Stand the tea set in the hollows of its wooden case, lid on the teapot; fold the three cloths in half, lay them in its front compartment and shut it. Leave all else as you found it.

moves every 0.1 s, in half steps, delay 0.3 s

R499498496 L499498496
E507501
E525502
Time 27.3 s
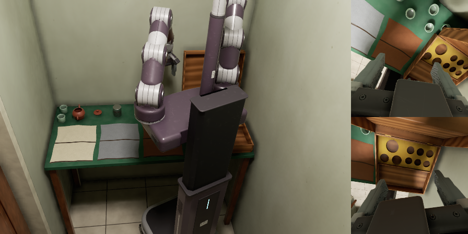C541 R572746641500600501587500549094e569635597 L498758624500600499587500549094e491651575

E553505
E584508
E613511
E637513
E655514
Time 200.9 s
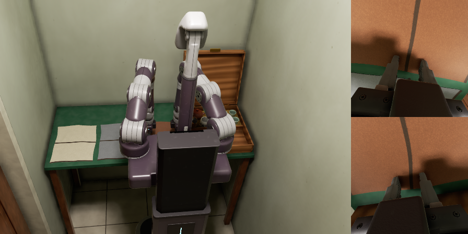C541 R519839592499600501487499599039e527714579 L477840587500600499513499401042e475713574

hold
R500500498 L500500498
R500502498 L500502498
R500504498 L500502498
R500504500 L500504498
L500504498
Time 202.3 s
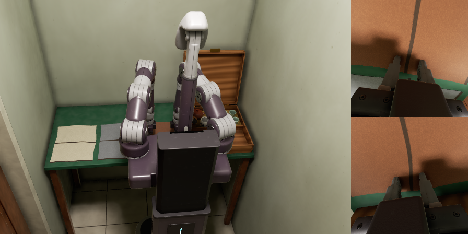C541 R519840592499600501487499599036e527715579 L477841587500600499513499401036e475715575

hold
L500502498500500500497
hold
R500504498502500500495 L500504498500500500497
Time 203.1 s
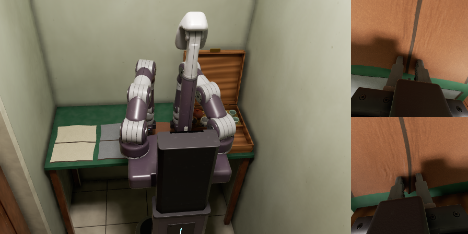C541 R519840592499600501487499599025e526715579 L477841587500600499513499401026e475715575

hold
L500504498500500500497
R502502498
R502502498500500500496 L500504498500500500496
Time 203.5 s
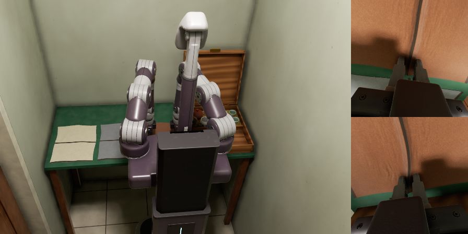C541 R519840592499600501487499599019e527715579 L477841587500600499513499401021e475715574

hold
R500504498500500500497 L500502498
hold
R500504498500500500495 L500504498500500500494
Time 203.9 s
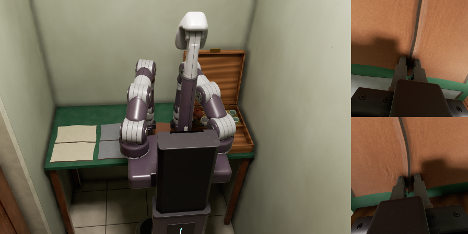C541 R519840592499600501487499599016e527715579 L477841587500600499513500401015e475715575

hold
R500502498500500500497 L500504498500500500497
hold
R500504500502500500497 L500504498500500500497
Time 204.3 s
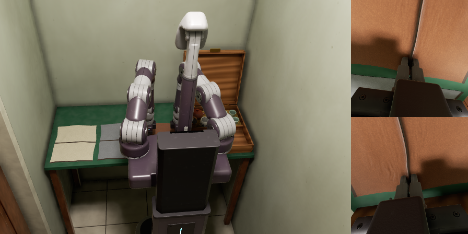C541 R519840592499600501487499599008e527715579 L477841587500600500513500401008e475715575

hold
R500504500500500500500
L500502498
R500502500
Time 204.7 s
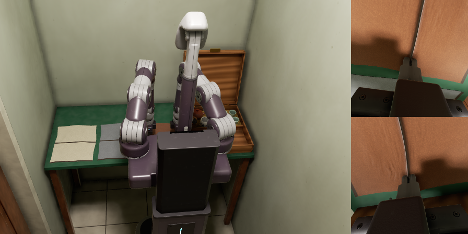C541 R519840592499600501487499599002e527715579 L477841587500600500513500401002e475715574

L500504498
hold
hold
R500498500 L500498498
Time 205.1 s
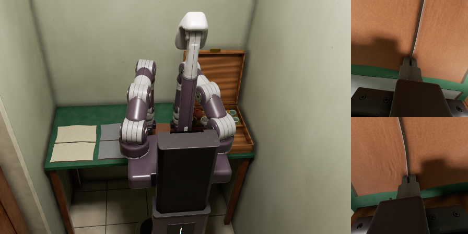C541 R519840592499600501487499599002e527715579 L477841587500600500513500401002e475715574

R500490500 L500492498
R500478500 L500478498
R500464498 L500464498
R503454496 L503454496
R502450498 L501450496
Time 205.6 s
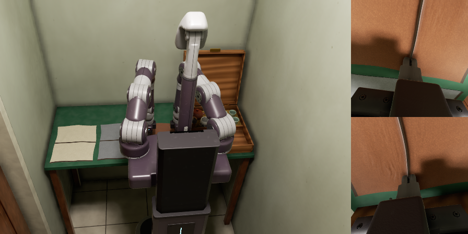C541 R519839592499600501487499599002e527714579 L477841587500600499513499401002e475714574

R500448498 L500448498
R500448500 L500448498
R500448498 L500448500
R500448498 L500448498
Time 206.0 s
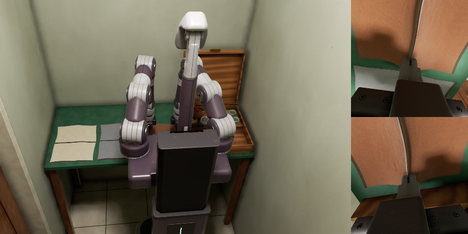C541 R519832592499600501487499599002e529707575 L477833587500600500513500401002e475706570

R500448498 L500448498
R500448500 L500450498
R500448498 L500450500
R500450498 L500448498
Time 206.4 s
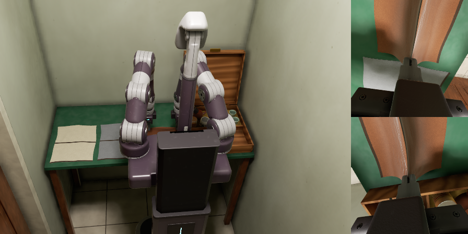C541 R519820592499600501487499599002e531697571 L477821587500600500513500401002e474697565

R500448500 L500448498
R500448500 L500448498
R502448498 L500448498
R502450498 L500450498
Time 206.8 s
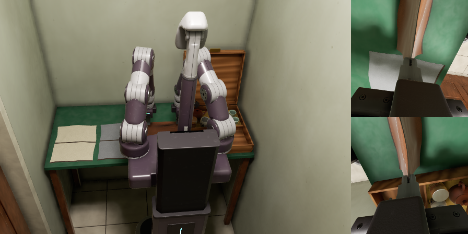C541 R519809592499600501487499599002e534689565 L477810587500600500513500401002e474689558

R500454498 L500454498
R500460498 L500460498
R500470498 L500472498
R500482498 L500482500
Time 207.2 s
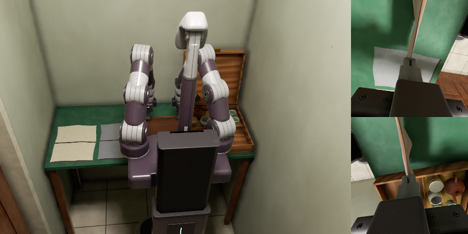C541 R519798592499600501487499599002e538683559 L477800587500600500513500401002e473682551

R500492500 L500490498
L500496498
hold
hold
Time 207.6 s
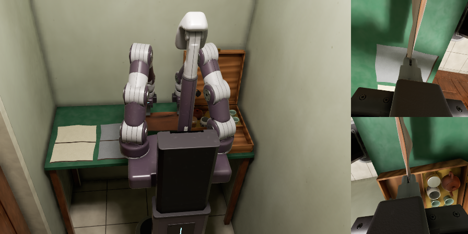C541 R519792592499600501487499599002e540679555 L477793587500600500513499401002e473679547

hold
hold
hold
hold
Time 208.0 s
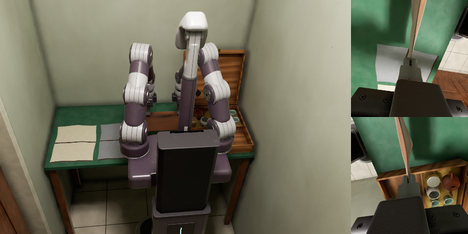C541 R519792592499600501487499599002e540679555 L477793587500600499513499401002e473678546

hold
hold
hold
hold
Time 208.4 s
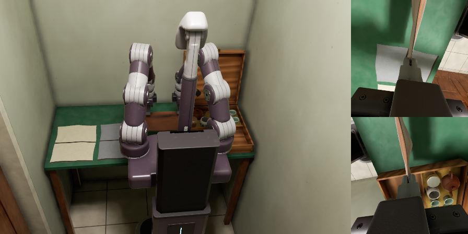C541 R519792592499600501487499599002e540679555 L477793587500600499513499401002e473678546

hold
hold
hold
hold
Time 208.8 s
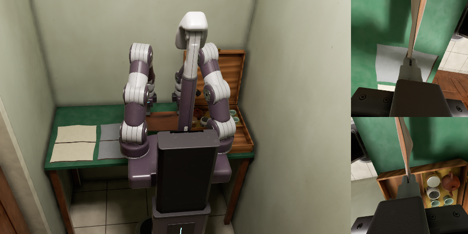C541 R519792592499600501487499599002e540679555 L477793587500600499513499401002e473678546

hold
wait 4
R509496495 L508496497
R517494492 L517496494
R534492489 L532492488
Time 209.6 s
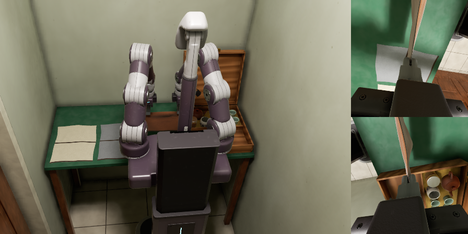C541 R519792592499600501487499599002e540679555 L477793587500600499513499401002e473678546

R548490487 L547490484500498500500
R561488482500500498500 L561486480
R568486479 L568486479
R572486478 L570486477
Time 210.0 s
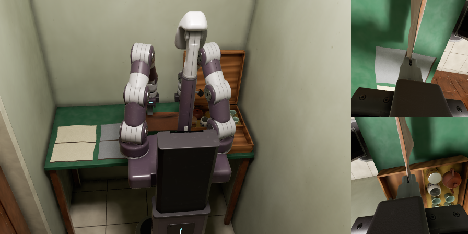C541 R524791591498600501487499599002e542678554 L482792585500600500513500401002e474678545

R572488478500500498500 L571486480
R571490480 L571488480
R571492480 L571492480
R571496482 L571496480
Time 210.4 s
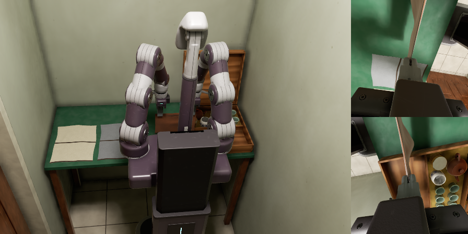C541 R538789587499600501487499599002e550674550 L496789581499600500514500401002e481677542

R571498482 L571498482
R573498482 L573500482
R573498482 L573500482
R571500482 L571500482
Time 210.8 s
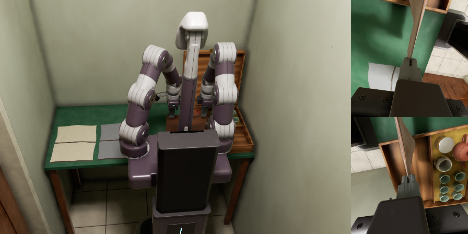C541 R553788583499600501487499599002e557672546 L511788577499600500514500401002e488677539

R571498482 L571498482
R571498482 L571498482
R571500482 L571500482
R571500482 L571500482
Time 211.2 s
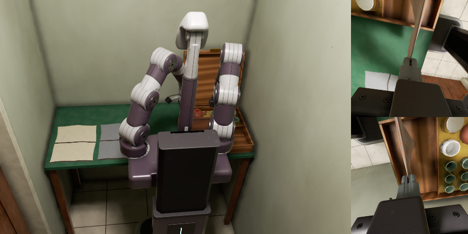C541 R568788580499600501487499599002e564671544 L526788574499600500514500401002e495679538

R571500484 L571502482
R569508483 L569508481
R563518482 L563520481
R547538484e536524519 L547540484e524516501
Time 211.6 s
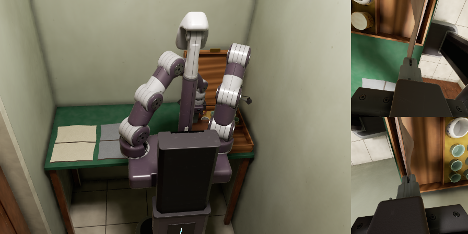C541 R584788576499600501487498599002e571671542 L541788570499600500514500401002e503682537

R528556486 L528556486
R512560489 L512562489
R503552492 L501556492
R499538494 L497540494
